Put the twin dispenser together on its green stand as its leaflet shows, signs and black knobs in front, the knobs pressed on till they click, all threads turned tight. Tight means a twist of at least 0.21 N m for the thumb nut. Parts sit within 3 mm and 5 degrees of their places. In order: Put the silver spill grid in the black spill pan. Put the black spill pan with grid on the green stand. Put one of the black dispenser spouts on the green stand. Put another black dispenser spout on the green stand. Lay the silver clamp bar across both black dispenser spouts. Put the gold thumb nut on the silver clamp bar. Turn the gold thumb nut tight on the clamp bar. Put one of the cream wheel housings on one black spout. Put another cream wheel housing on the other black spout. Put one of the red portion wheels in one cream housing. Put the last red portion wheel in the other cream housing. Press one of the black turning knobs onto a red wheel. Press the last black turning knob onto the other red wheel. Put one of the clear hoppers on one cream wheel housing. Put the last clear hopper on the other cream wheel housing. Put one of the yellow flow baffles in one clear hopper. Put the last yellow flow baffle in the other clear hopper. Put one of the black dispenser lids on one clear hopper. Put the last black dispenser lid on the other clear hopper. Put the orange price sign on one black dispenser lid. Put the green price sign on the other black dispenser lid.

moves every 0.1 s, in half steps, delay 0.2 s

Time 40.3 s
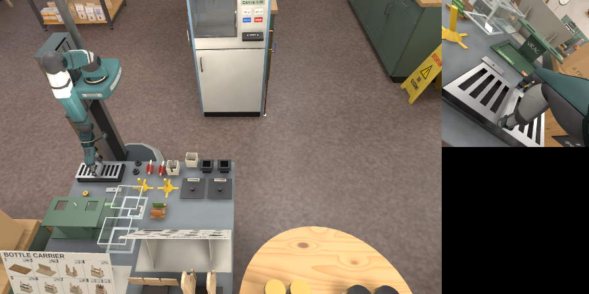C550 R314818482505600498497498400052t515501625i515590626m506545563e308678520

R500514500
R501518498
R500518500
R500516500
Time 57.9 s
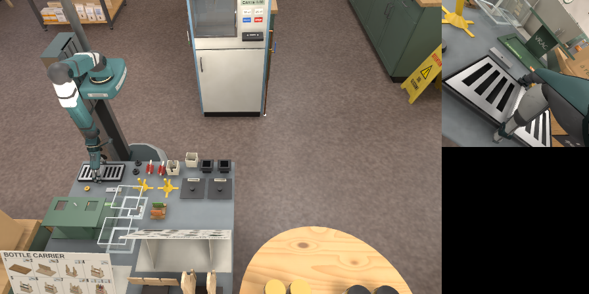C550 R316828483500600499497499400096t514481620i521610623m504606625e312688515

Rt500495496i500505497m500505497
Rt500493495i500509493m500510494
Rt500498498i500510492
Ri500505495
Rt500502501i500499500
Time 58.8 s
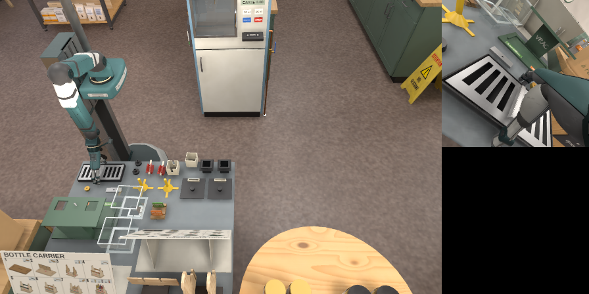C550 R316829483500600500497500400096t515476617i521618616m504617619e312688514

Ri500496503m500495503
Rt500499500i500496503m500495503
Rt500496497i500494503m500495502
Ri500493503m500495501
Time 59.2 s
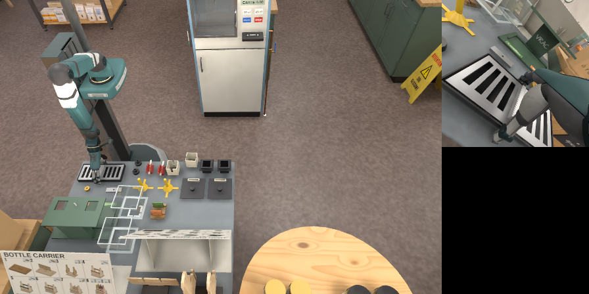C550 R316829483500600500497500400096t515481619i521613620m504611623e312688514

Rt500497498i500498501m500495501
hold
Rm500494501
Rm500495500
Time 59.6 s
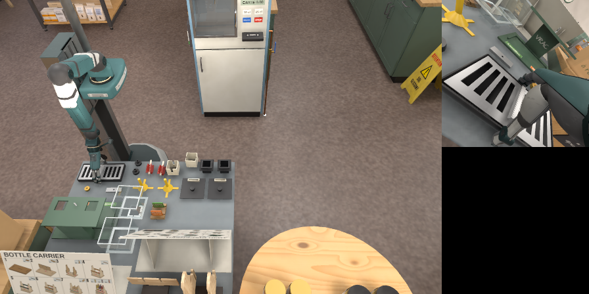C550 R316829483500600500497500400096t515477617i521609623m504605625e312688514

Rt500501500i500498501m500499500
Rt500506503i500495502m500498501
Rt500511504i500491503m500496501
Rt500513505i500489503m500494501
hold
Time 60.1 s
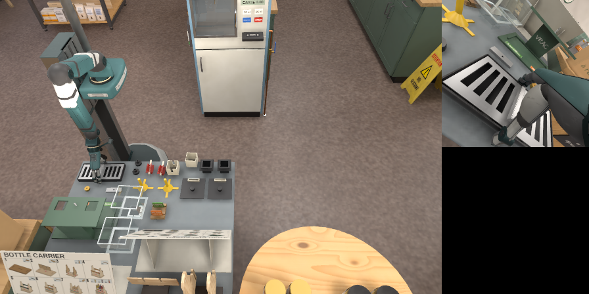C550 R316829483500600500497500400096t515478618i521608623m504604625e312688514

Rt500510503i499489503m500492501
hold
hold
R500480494
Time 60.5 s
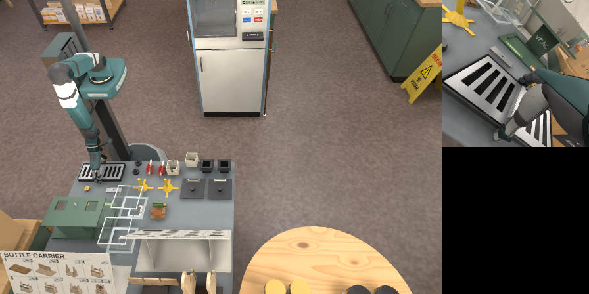C550 R316829483500600500497500400096t515483620i521607623m504604625e312688514

R498458487
R495448469t499507501m500490500
R491450450
R491460428500502500500
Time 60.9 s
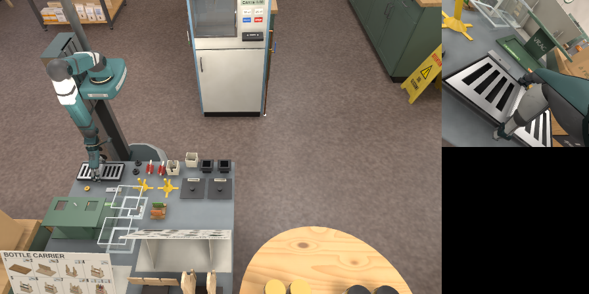C550 R316824481500600500497500400096t516484621i521607623m504605626e312684516

R490468417
R490474414500502500500
R491474420500502500500
R492482448t497506501i500489503
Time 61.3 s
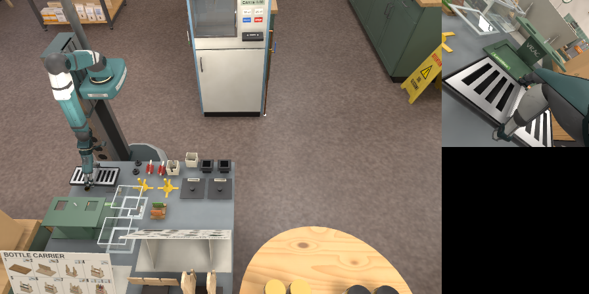C550 R314817467500600500496500400096t516484620i521606623m504604625e312679519

hold
hold
hold
hold
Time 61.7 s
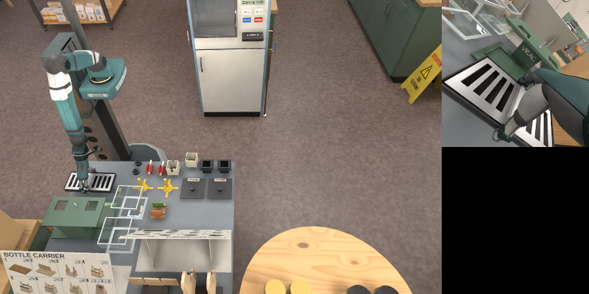C550 R313814458500600501496501400096t515483620i521606624m504604625e311679519

R500498500 B501500500
B507500500
B516500500
B520500501
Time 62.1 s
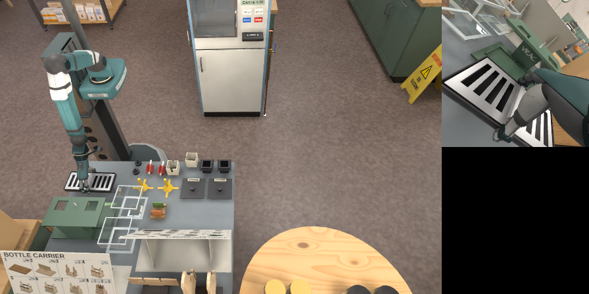C550 R313814458500600500496500400096t515483620i521606624m504603625e311679519

B513500501
hold
hold
hold
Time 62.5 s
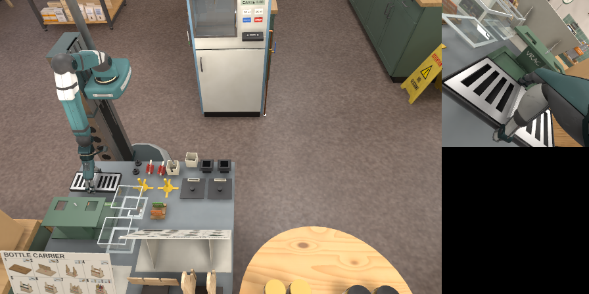C550 R320814457500600500496500400096t515483620i521606624m504603625e318679519

hold
hold
hold
hold
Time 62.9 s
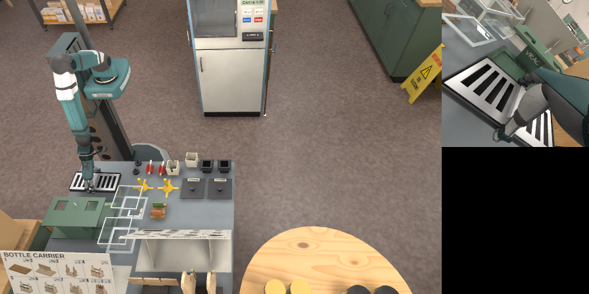C550 R319814457500600500496500400096t515483620i521606624m504603625e318679519

hold
hold
hold
R499508465
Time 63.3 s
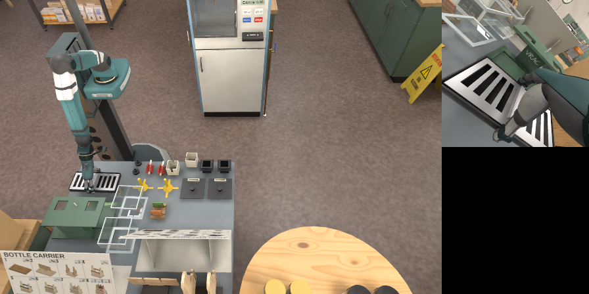C550 R319814457500600500496500400096t515483620i521606624m504603625e318679519

R498518429
R499524416
R498524424
R496524432
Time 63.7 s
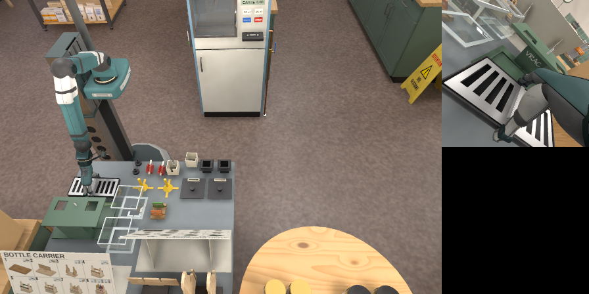C550 R319817448501600501496501400096t515483620i521605624m504603625e317683516

R495524439
R497514460
Rt499506501m501491501
R500496500
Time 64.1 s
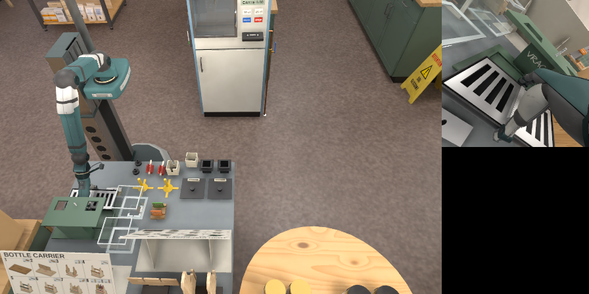C550 R318822435501600501496501400096t515483620i521605624m504603625e317694512

hold
hold
hold
hold
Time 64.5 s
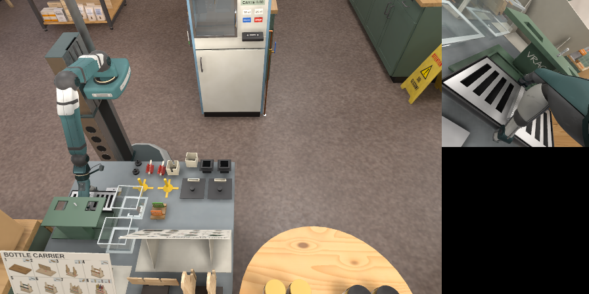C550 R318823434501600500496501400096t515483619i521605624m504603626e317696511

hold
hold
R498498499496502499500
R500498497494504498500
hold
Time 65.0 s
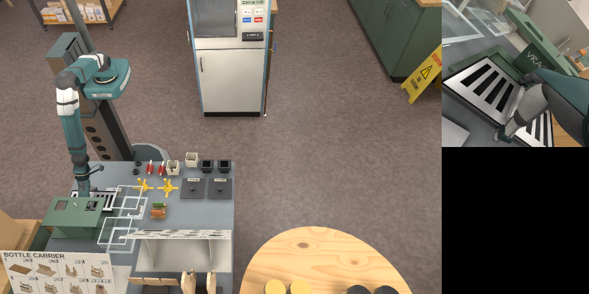C550 R318823434501600500496500400096t515482619i521605624m505603626e317696511

R500502500498502499500
R500506500
R500510500
R500510500
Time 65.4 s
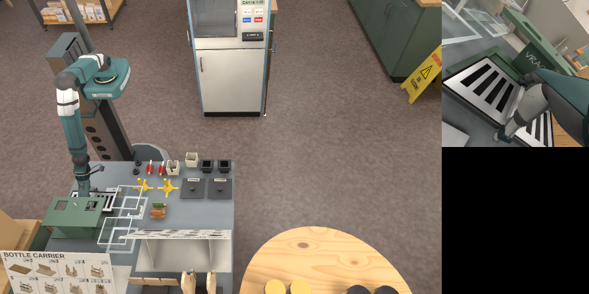C550 R318823434502600497494498400096t515482619i521605624m505603626e317696511

R499510502
hold
hold
R500502500t498505502i499493502m500494501
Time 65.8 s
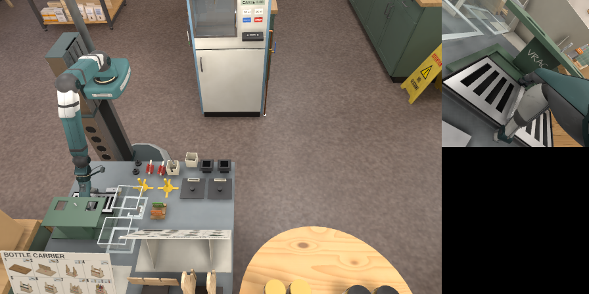C550 R318825433502600497494498400096t515482619i521605624m505603626e317699510

Rt500502501i500498501m500498501
Rt500499499i500501499m500501500
Rt501497498i500503498m500503499
Rt500496497i500504497m500505498
Rt500494497i500510495m500513493
Rt497495497
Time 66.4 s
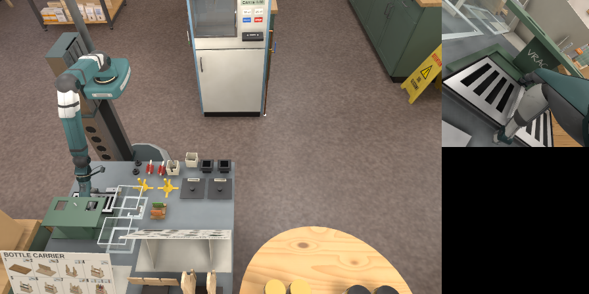C550 R318826433502600497494497400096t515480618i521606623m505605626e317699510

Rt500499500
R500494503t501502502
R501466508
R501436517
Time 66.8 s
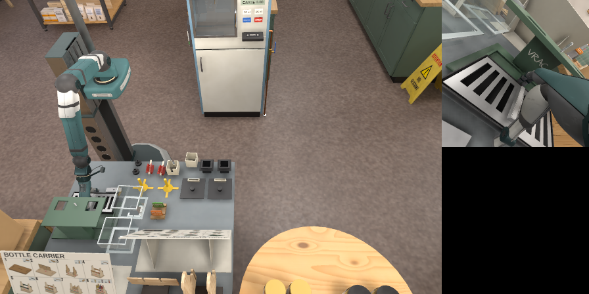C550 R318826433502600497494498400096t514474615i521616618m504617619e317699510

R503440545508500499500
R502462574516498500500
R504480589521498500500
R503486593523498501500
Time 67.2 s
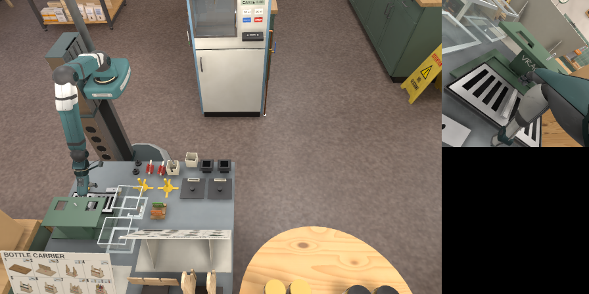C550 R319816438502600499494499400096t516477617i521616618m504618619e317689514

R505488595524498500500
R504492592523500499500
R504508578520500499500
R502526558516498500500
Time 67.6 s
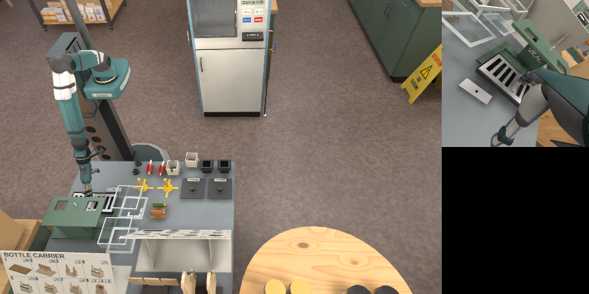C550 R319813457501599513495513401096t516477617i521616618m504618619e318678519

R500544524510498501500
R500548494
R498532469
R498512453
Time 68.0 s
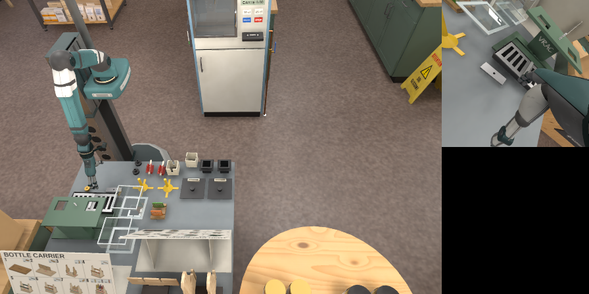C550 R320817469501597524496524403096t516477617i521616618m504618619e318678520

R498502448
R498500445
R498500445m500502500
R498500448
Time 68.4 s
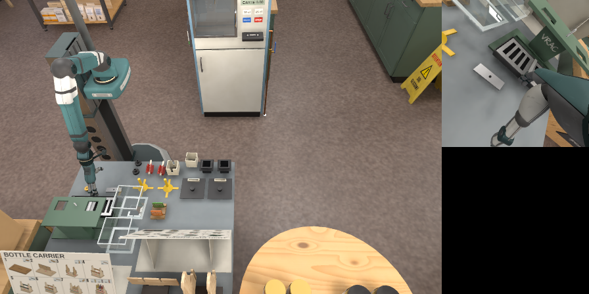C550 R319821462501597524496524403096t516477617i521616618m504616619e317684516

R499500462
R500500476
R501500487
Rm499503499
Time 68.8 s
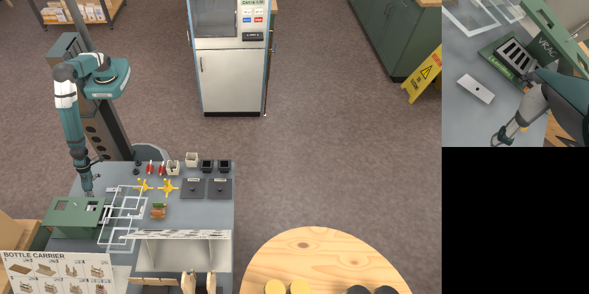C550 R319821451501597524496524403096t516477617i521616618m504617619e317689514

Rm499504498
Rm499505498
R502496501t500500499m499506497
R501470517m500507497
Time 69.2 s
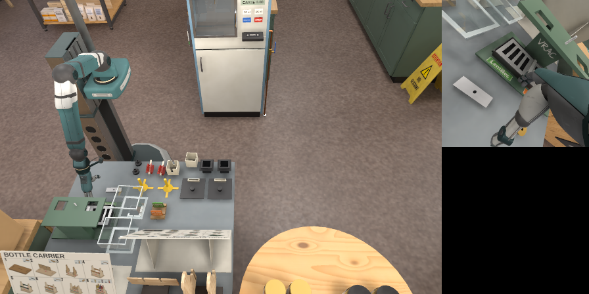C550 R319821450501597524496524403096t516477617i521616618m504614620e317689514

R503444532m500506498
R503452530m500501500
R501480514m500498501
Rm500497501
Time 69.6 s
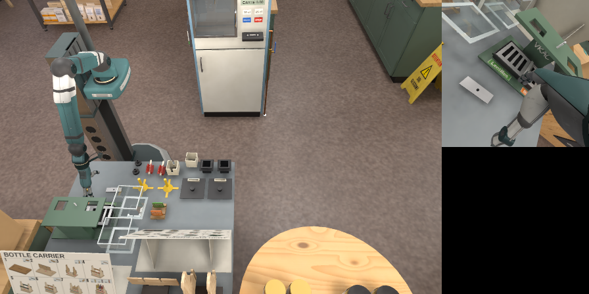C550 R319814454501597524496524403096t516477616i521616618m504621617e317683517

hold
hold
Rt500501501i500499501m501499501
Rt502504503i501496503m501496502
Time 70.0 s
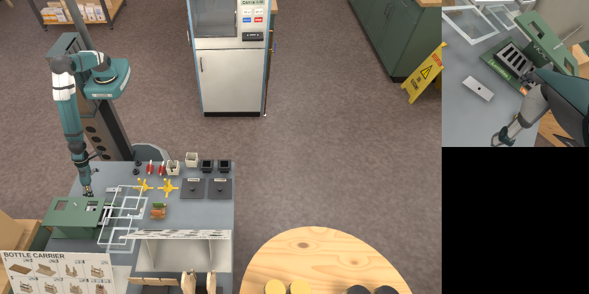C550 R319813455501597524496524403096t516477616i521616618m504618618e318681518

Rt502507505i502492505m502492505
Rt501510506i502491505m502491506
Rt499508504m502492505
Rt498505502
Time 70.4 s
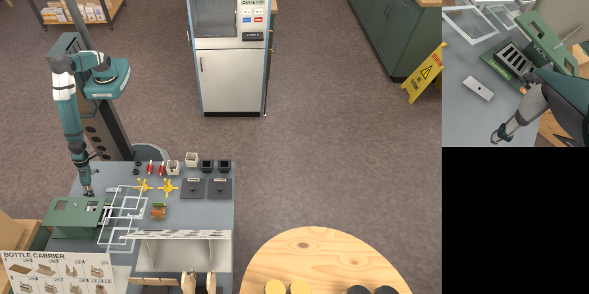C550 R319813455501597524496524403096t517481620i523611622m505612622e318681518

hold
hold
R497486546492502501500t499505501i500494501m500494499
R495474591483502501500t500512501i500488501m500488499
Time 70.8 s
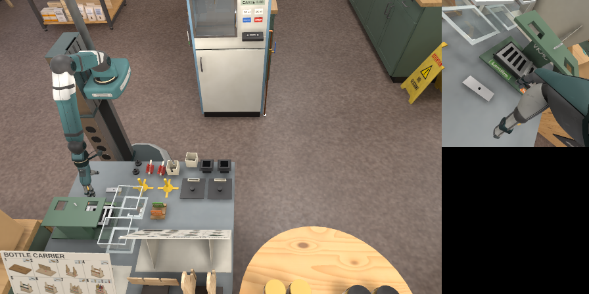C550 R319813455501597524496524403096t516488623i523606624m507606626e318681518

R493466617477502501500t500513501i501487501m500488500
R495468615477502501500t500506500i501495500m500494500
R494470612477502501500t500502500m500499500
R494472607480502501500t500505500i500497500m500497500
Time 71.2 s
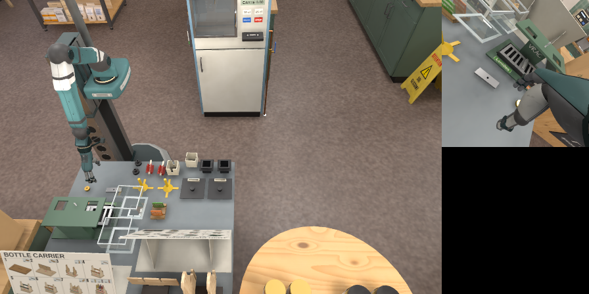C550 R318808472501599512494512401079t515500624i524593625m507594625e317671524

R496482571489502501500t500501500i499500500m500499500
R499494528t500507500i499497500m500496500
Rt500499500i500499500m500499500
hold
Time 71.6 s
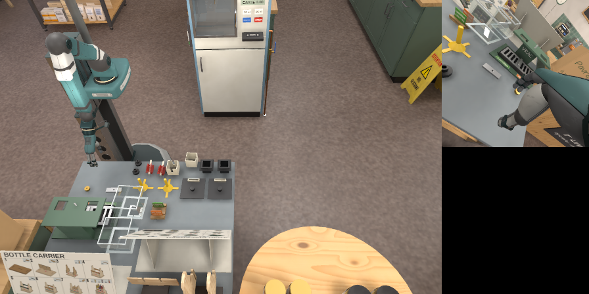C550 R317803489500600500493500400075t515503624i524592625m507592625e316663531

hold
Rt500499500 B504500500
B511500500
R501500498 B519500500
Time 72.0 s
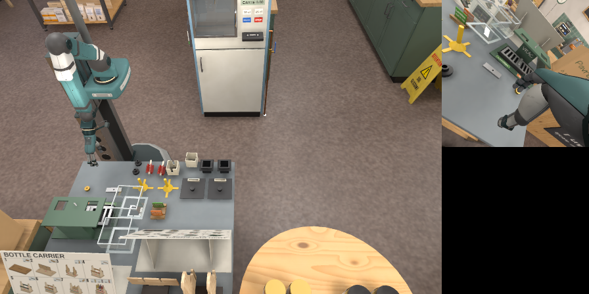C550 R317803489500600500493500400074t515502624i524591625m507591625e316663532

B526500501
B534500501
B541500501
B548500501
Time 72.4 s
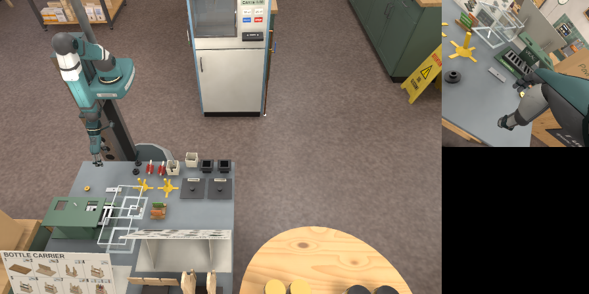C550 R324803489501600501493501400074t515502624i524591625m507591625e323663531

B554500502
B559500502
B564500502
B568500502
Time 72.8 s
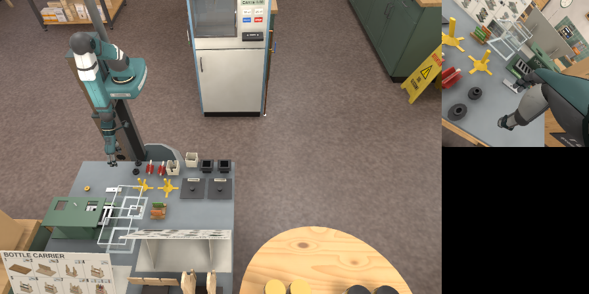C550 R346803488501600501493501400074t515502624i524591625m507591625e342663530

B571500502
B574500502
B576500502
B576500502
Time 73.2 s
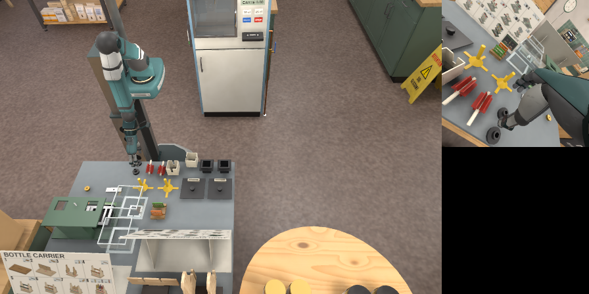C550 R371803487500600501494501400074t515502624i524591625m507591625e370663529

B575500502
B574500502
B572500502
B570500502
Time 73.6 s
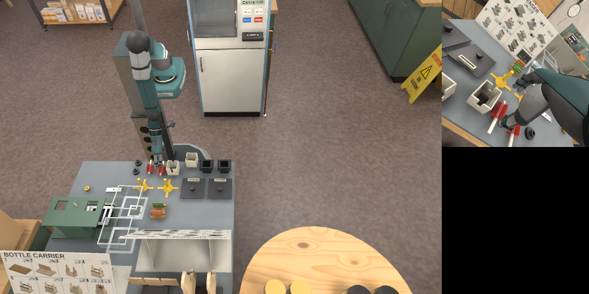C550 R407803486500600501494501400074t515502624i524591625m507591625e402663528

B566500502
B561500502
B556500501
B551500501
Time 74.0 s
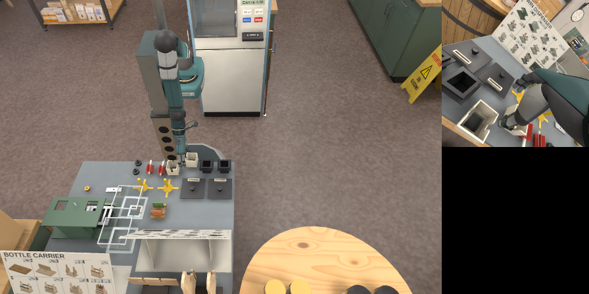C550 R436803485500600501495501400074t515502624i524591625m507591625e431663527

B545500501
B537500501
B530500501
B522500501
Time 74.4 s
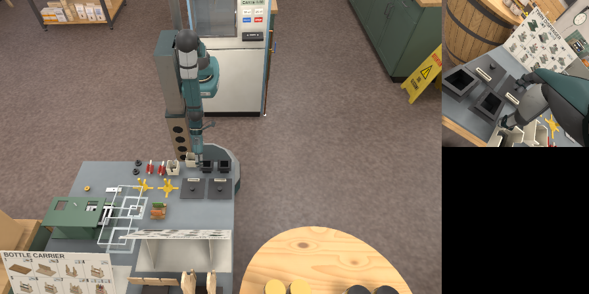C550 R457803484500600501495501400074t515502624i524591625m507591625e452663527

B514500500
B506500500
hold
hold
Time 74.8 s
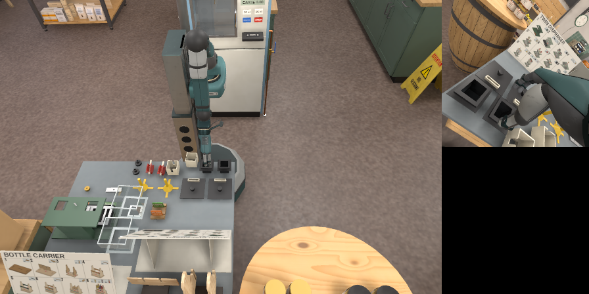C550 R465803484500600501495501400074t515502624i524591625m507591625e462663526

hold
hold
R485528505500502503500
R471552512499502504500
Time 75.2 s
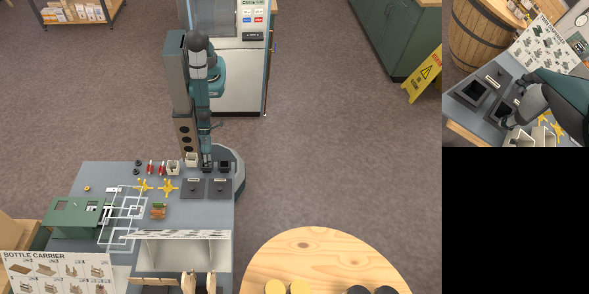C550 R465803484500600501495501400074t515502624i524591625m507591625e463663526

R476544509
hold
hold
hold
